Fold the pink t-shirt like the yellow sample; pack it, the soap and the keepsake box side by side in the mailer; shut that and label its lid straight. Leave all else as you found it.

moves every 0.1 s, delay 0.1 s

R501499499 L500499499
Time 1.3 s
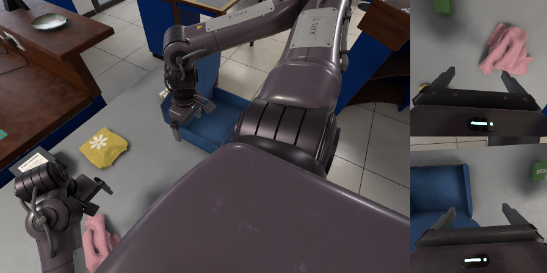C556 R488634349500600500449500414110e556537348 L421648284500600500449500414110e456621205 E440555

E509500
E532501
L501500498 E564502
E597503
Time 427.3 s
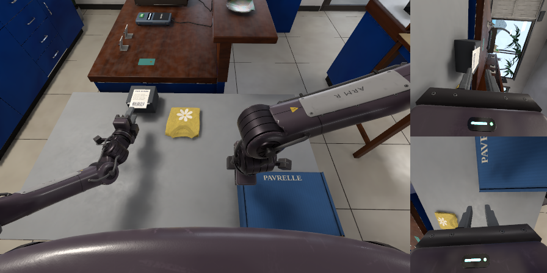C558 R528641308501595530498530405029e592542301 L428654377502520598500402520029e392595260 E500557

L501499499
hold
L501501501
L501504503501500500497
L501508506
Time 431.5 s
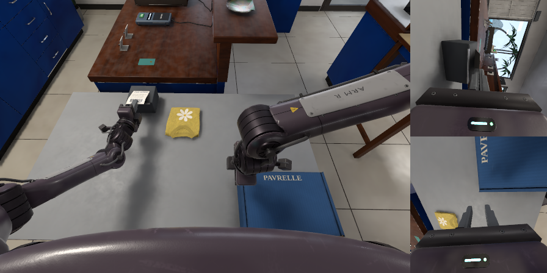C558 R528641308501595530498530405029e592542301 L428654391502516599500401516000e399599267 E500557

L500487493
L501490493
L501493495
L501496497
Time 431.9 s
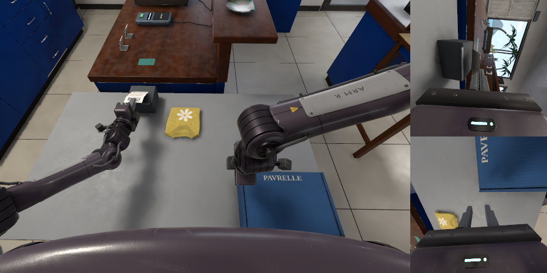C558 R528641308501595530498530405029e592542300 L428649388502516599500401516000e395596264 E500557

hold
hold
hold
L501498499 B497496500
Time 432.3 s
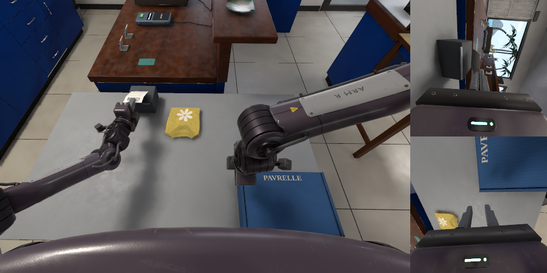C558 R528641308501595530498530405029e592542300 L428648388502516599500401516000e395596264 E500557

B491490500
B484482500
B479475500
B473468500
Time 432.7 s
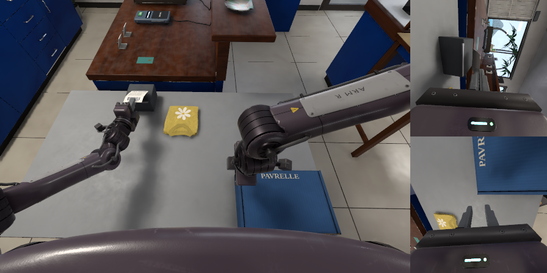C558 R529641308501596529498529404029e594542299 L429649387502516599500401516000e396596262 E500557

B468463500
B464458500
L500499499 B462455500
B459452500
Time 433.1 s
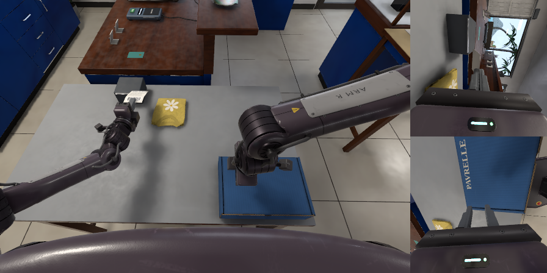C558 R528641308501595530498530405029e593542300 L429648387502516599500401516000e395596264 E500557

B457450500
B456448500
B457449500
B458450500
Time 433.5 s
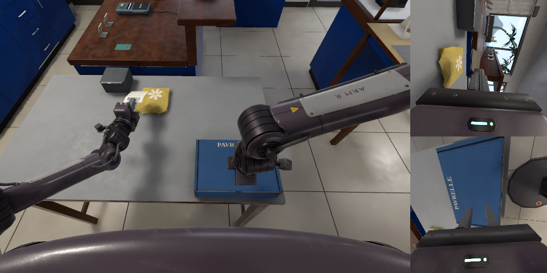C558 R528641308501595530498530405029e593542300 L429648387502516599500401516000e395596264 E500557

B459453500
B462456501
B466460501
B471465500
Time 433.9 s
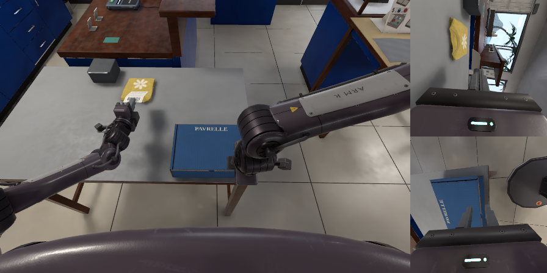C558 R528641309500595530498530405029e594542299 L428648388502516599500401516000e396596262 E500557

B476472499
B481478500
B487485500
B493492500
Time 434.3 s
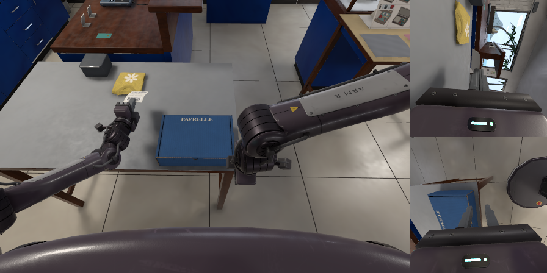C558 R527641309500595530498530405029e592543300 L428648388502516599500401516000e395596264 E500557

hold
hold
hold
hold
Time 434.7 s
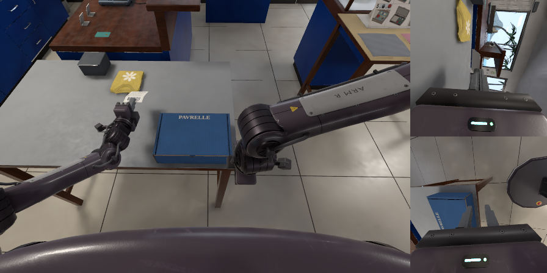C558 R528641309500595530498530405029e592542301 L428648388502516599500401516000e395596264 E500557

hold
hold
hold
hold
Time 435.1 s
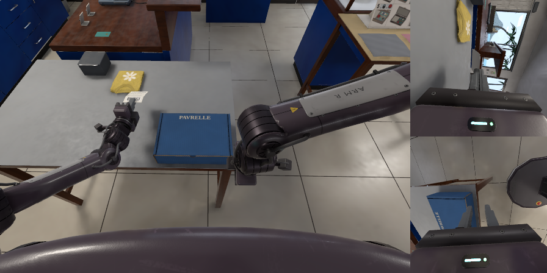C558 R528641308500595530498530405029e592542301 L428648388502516599500401516000e395596264 E500557

hold
hold
R500500502500500500496 L505497495
R499500507500500500486 L510495491
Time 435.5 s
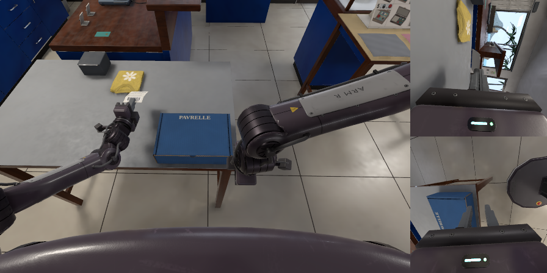C558 R528641308501595530498530405029e592542300 L428648388502516599500401516000e395596264 E500557

R497500512 L516494488499500500500
R495500517500500500471 L521493485
R494501521 L526492482
R494501524 L529492480499500500500
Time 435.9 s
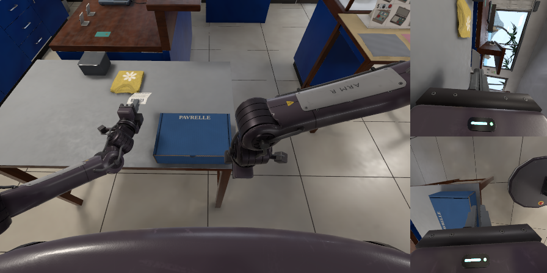C558 R526641314501596530498530404001e592543301 L435646383502517599500401517000e394596262 E500557

R494500525 L531493479
R493500525 L531495478499500501500
R492500525e491500504 L532498478
R492499525e490498504 L532498479
